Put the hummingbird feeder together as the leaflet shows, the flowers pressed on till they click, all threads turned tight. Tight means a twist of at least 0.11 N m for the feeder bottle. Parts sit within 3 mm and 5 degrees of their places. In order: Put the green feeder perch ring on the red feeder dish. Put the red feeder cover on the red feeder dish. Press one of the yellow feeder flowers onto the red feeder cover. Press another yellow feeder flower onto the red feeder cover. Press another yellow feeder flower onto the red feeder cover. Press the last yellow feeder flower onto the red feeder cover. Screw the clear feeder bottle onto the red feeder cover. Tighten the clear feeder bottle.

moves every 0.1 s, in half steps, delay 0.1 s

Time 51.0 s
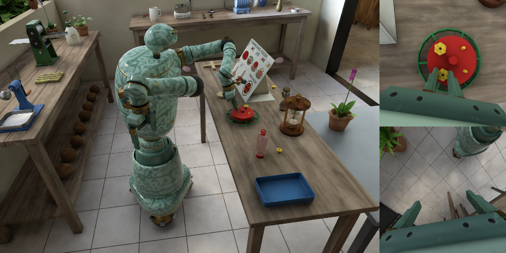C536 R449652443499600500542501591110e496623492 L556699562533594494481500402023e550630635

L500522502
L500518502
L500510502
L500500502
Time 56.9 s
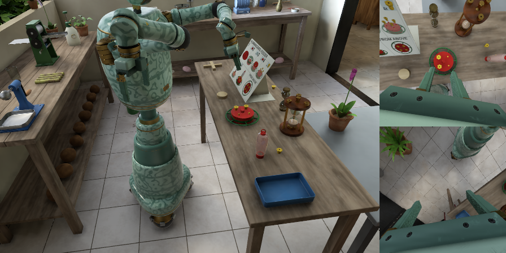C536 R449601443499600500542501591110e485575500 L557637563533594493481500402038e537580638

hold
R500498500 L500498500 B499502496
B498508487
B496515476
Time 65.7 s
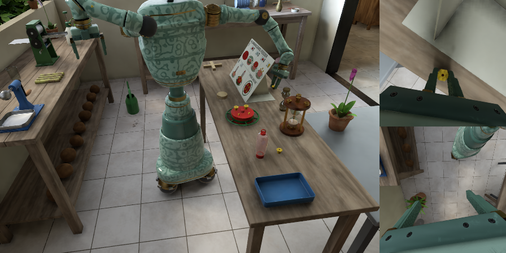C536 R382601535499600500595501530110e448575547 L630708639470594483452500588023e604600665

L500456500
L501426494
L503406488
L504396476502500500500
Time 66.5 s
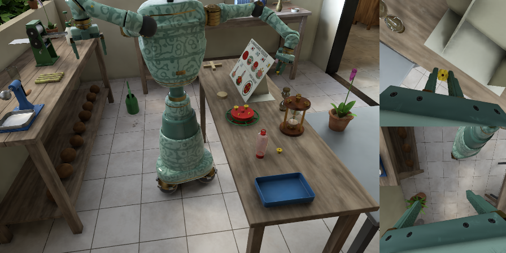C536 R382601535499600500595501530110e448575547 L631677629470594484454500589023e600592681

L503438408500516502500
L503446402500516500500
L503450400500516500500
L501452400500516500500
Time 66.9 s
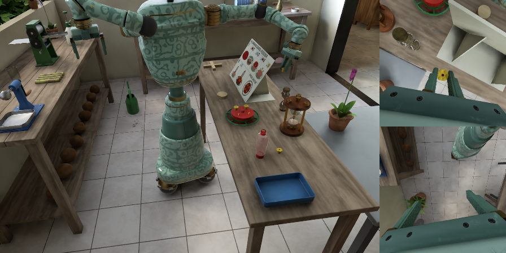C536 R382601535499600500595501530110e448575547 L632665610469594488464500593023e603592671

L497454399500516500500
L488460396500516500500
L477470398500516500500
L459488404498520500500
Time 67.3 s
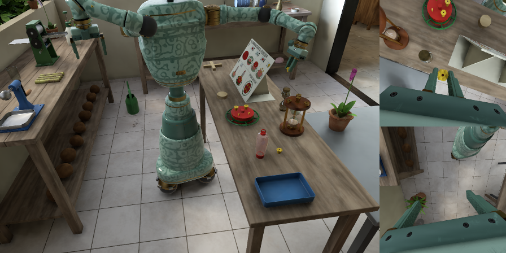C536 R382601535499600500595501530110e448575547 L631656589467594492475500597023e606593653

L443504410498522500500
L432520424500522498500
L424532432500522498500
L417540441498520500500
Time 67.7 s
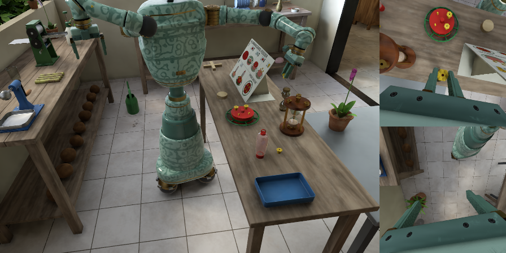C536 R382601535499600500595501530110e448575547 L618658571467594498491499600023e605595638

L415542445498520500500
L416542449500520500500
L413544450500522500500
L410546454500522500500
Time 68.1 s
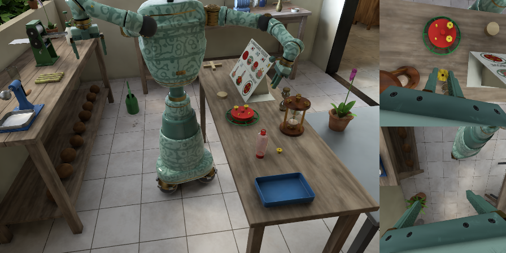C536 R382601535499600500595501530110e448575547 L601667560467594502506499600023e602599628

L409546458500520500500
L409548468500518502500
L409552478500518502500
L421562485498516501500
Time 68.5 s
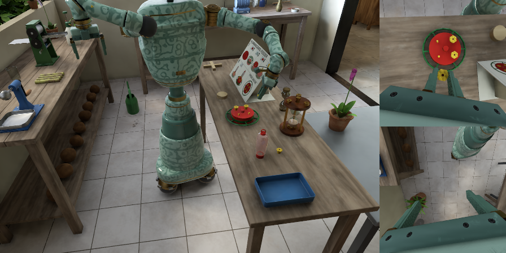C536 R382601535499600500595501530110e448575547 L581677552467594508520499598023e597604618

L438568491498512500500
L464560496500506500500
L486544499
L498526500
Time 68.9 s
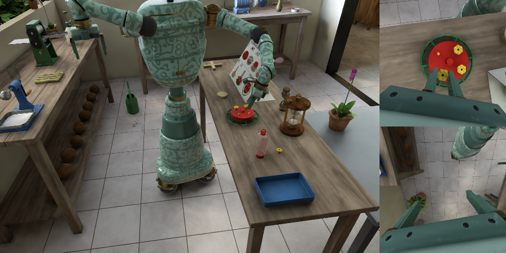C536 R382601535499600500595501530110e448575547 L570690550467594510528500596023e592612612

L501512502
L500502500
hold
hold
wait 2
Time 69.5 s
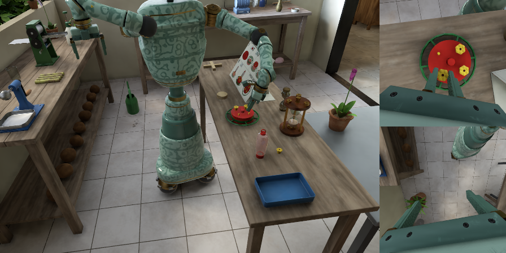C536 R382601535499600500595501530110e448575547 L570693550467594510528500596023e591614612

L503506503
L507514504
L505518503
L502516500
L500516500
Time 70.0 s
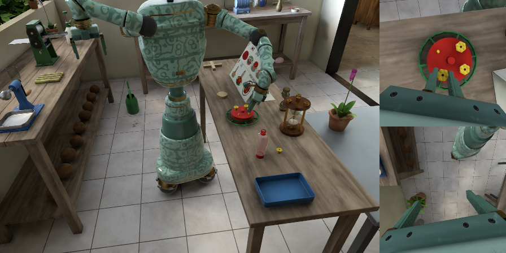C536 R382601535499600500595501530110e448575547 L571695551467594510528500596023e591615612

L500514500
hold
hold
L500500502
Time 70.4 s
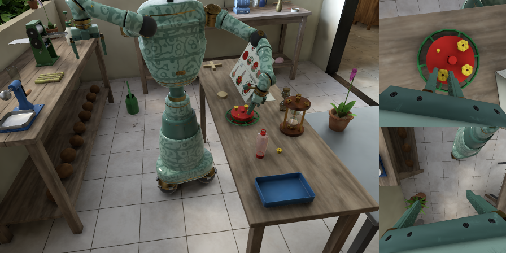C536 R382601535499600500595501530110e448575547 L571698550467594510528500596023e590616611

hold
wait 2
L500508500
L500516500
L500520502
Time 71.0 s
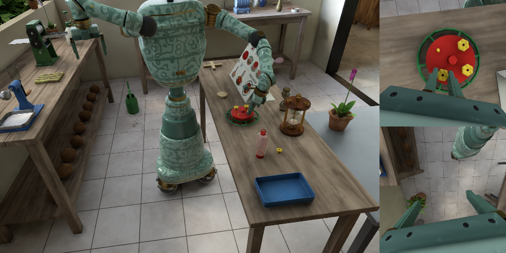C536 R382601535499600500595501530110e448575547 L571699550467594510528500596023e589617611

L500524502
L500522502
L500518502
L500510502
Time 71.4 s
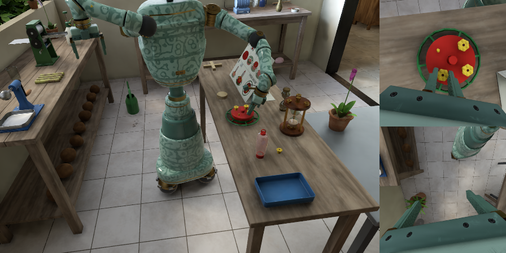C536 R381601536499600500595501530110e448575547 L571699550467594509527500596023e589617610

L500500502
L500496502
L500490502
L500490502
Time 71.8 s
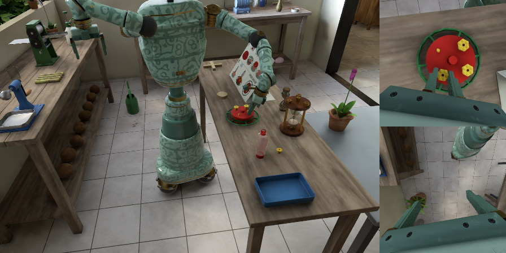C536 R382601535499600500595501530110e448575547 L571699550467594510528500596023e590617611

hold
hold
L500498500
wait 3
L500504500
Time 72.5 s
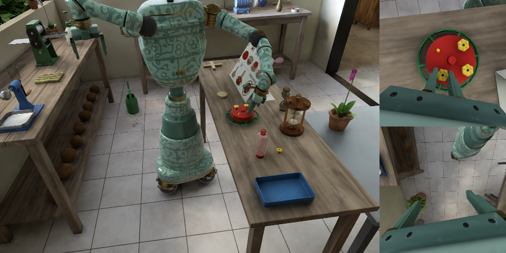C536 R382601535499600500595501530110e448575547 L571698551467594510528500596023e590616611

L500510500500500500514
hold
L500504502
hold
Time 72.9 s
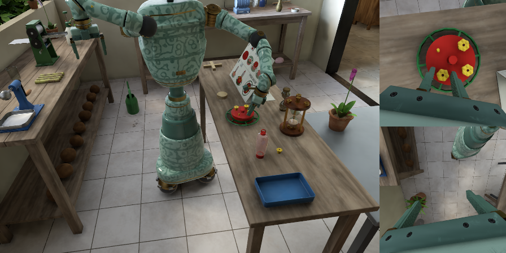C536 R382601535499600500595501530110e448575547 L571699550467594510528500596037e589617611

L500496502
L498480500
L500462502500498500500
L500452516500490498500
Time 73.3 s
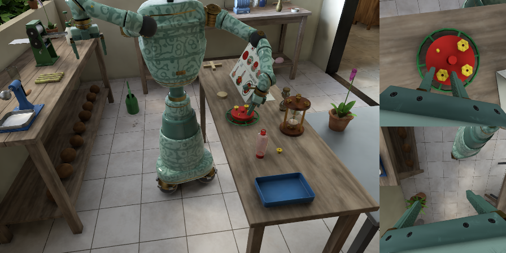C536 R382601535499600500595501530110e448575547 L571698551467594510528500596037e590616611

L501452531499478496500
L500466543499470496500
L501482549501466496500
L499494555500464498500
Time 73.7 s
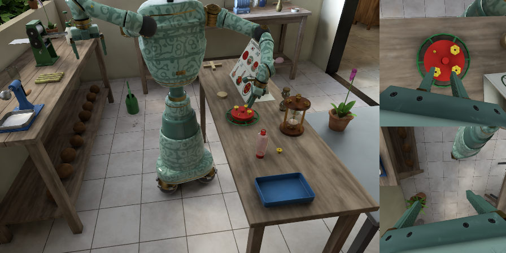C536 R382601535499600500595501530110e448575547 L571689556469595505514500599037e597611620

L499498557500464498500
L497500563500466498500
L497504565500468498500
L499504555500472500500
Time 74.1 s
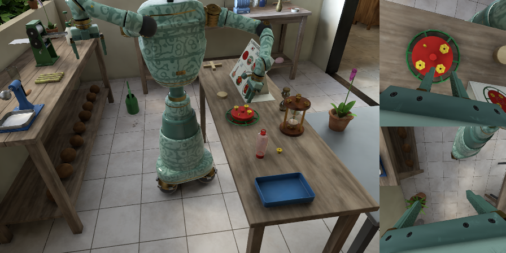C536 R382601535499600500595501530110e448575547 L571688568470595497489500599037e602609635

L498504541500480500500
L499502520500490500500
L500502508
hold
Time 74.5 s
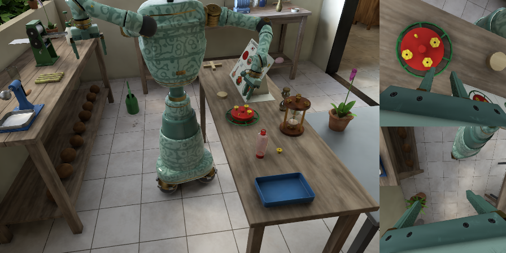C536 R382601535499600500595501530110e448575547 L571689576472596492474500597037e604608645

hold
hold
B501499501
B503498502
